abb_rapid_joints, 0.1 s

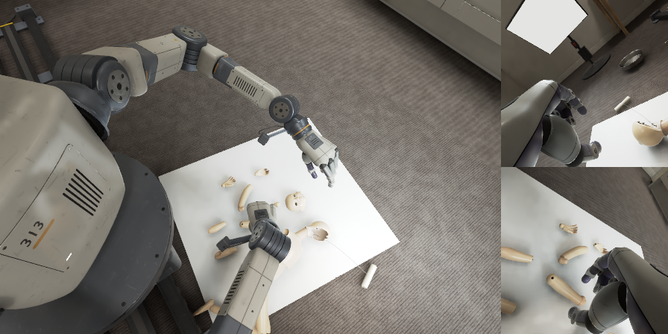R joints 61 3 -92 79 85 -51 -44, 402 173 102, 4 2 -100, -37 93 0, 25, tips 15 19 124, 15 75 126, 6 43 74, -10 40 66, -21 39 59. L joints 9 65 -24 102 100 -21 -44, 557 313 206, 42 -26 -87, -69 54 -49, 28, tips 15 -17 124, 15 -77 125, 6 -44 74, -10 -40 66, -21 -39 60. Torso joints 22. Base. Camera 428 -81 908, -9 47 -88, 97 24 3
T_ROB_R: MoveAbsJ [60.7,3.5,-92.1,79.0,85.2,-50.5,-44.3], vmax, fine, tool0;
T_ROB_R: g_MoveTo 24.7;
T_ROB_R: Set_thumb [15.3,19.2,124.1];
T_ROB_R: Set_index [15.0,74.6,125.6];
T_ROB_R: Set_middle [6.0,43.2,74.2];
T_ROB_R: Set_ring [-9.8,40.5,65.9];
T_ROB_R: Set_little [-21.0,38.8,59.3];
T_ROB_L: MoveAbsJ [8.8,64.8,-23.8,102.2,100.1,-21.2,-44.4], vmax, fine, tool0;
T_ROB_L: g_MoveTo 28.0;
T_ROB_L: Set_thumb [15.4,-17.3,124.4];
T_ROB_L: Set_index [15.5,-76.6,124.9];
T_ROB_L: Set_middle [6.4,-43.9,74.0];
T_ROB_L: Set_ring [-9.8,-40.0,66.0];
T_ROB_L: Set_little [-21.4,-38.7,59.9];
Set_torso [22.4];
Set_base [0.0,0.0,0.0];

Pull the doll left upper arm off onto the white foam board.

T_ROB_R: MoveAbsJ [64.3,9.6,-90.3,87.8,86.7,-53.4,-41.2], vmax, fine, tool0;
T_ROB_R: g_MoveTo 24.9;
T_ROB_R: Set_thumb [15.4,19.2,123.5];
T_ROB_R: Set_index [14.9,74.4,125.6];
T_ROB_R: Set_middle [6.0,43.3,74.5];
T_ROB_R: Set_ring [-9.8,40.5,66.1];
T_ROB_R: Set_little [-20.6,38.8,59.3];
T_ROB_L: MoveAbsJ [8.9,64.9,-23.9,102.3,99.9,-21.2,-44.2], vmax, fine, tool0;
T_ROB_L: g_MoveTo 27.5;
T_ROB_L: Set_thumb [15.7,-17.2,123.7];
T_ROB_L: Set_middle [6.4,-43.8,73.9];
T_ROB_L: Set_ring [-9.9,-39.9,65.9];
T_ROB_L: Set_little [-21.2,-38.6,59.9];
